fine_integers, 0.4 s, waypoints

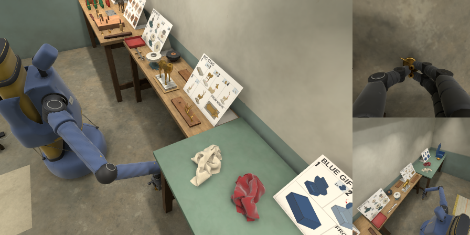R 628 -602 60, -3 10 -99, -19 98 11, 3, tips 0 -13 176, 15 13 178, -15 13 178. Base. Camera 464 -1420 1773, 25 64 -72, 94 -35 2
62771,-60155,5962,3050,-31007,-1637,267,0,-1259,17580,1517,1258,17771,-1517,1257,17799,0,0,0

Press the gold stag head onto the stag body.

62793,-60164,6581,3051,-31009,-1639,0,0,1598,15888,1517,-1325,16590,-1517,-1188,16554,1,-4,-1
